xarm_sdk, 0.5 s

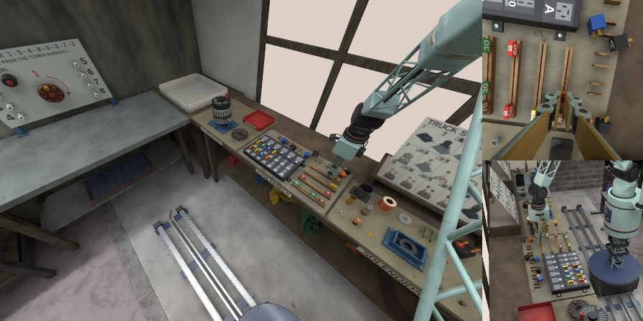R 736 318 29, 0 0 -100, 100 -1 0, 8. Base. Camera 35 266 711, 47 48 -74, 71 -70 0
arm.set_servo_cartesian([735.9, 317.6, 29.1, 179.8, 0.2, 89.6])
arm.set_gripper_position(38)
base.move(0.0, 0.0, 0.0)

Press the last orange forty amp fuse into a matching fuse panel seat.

arm.set_servo_cartesian([735.9, 317.6, 37.3, 179.7, 0.1, 89.6])
arm.set_gripper_position(0)
base.move(0.0, -0.2, 0.0)
